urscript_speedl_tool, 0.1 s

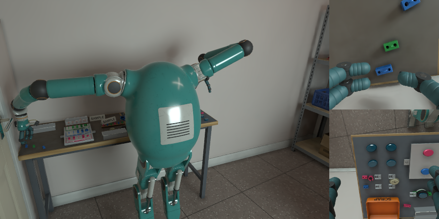R 267 501 1578, 1 100 1, -92 1 -40, 126, tips 0 -75 146, 12 74 147, -12 74 147. L -791 691 1174, -2 100 1, 16 1 -99, 35, tips 0 27 130, 12 -26 130, -12 -26 130. Base. Camera 722, 1 38 93, 100 -1 0

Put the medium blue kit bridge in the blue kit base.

speedl(in_tool([0.000, 0.000, 0.000, 0.00, 0.00, 0.00]), a=5) # right
rq_move(0) # right
set_thumb([0.000, 0.000, 0.000]) # right
set_index([0.000, 0.000, 0.000]) # right
set_middle([0.000, 0.000, 0.000]) # right
speedl(in_tool([-0.004, 0.002, 0.048, -0.01, -0.04, -0.10]), a=5) # left
rq_move(184) # left
set_thumb([0.000, 0.000, 0.000]) # left
set_index([0.000, 0.000, 0.000]) # left
set_middle([0.000, 0.000, 0.000]) # left
set_base([0.000, 0.000, 0.00])
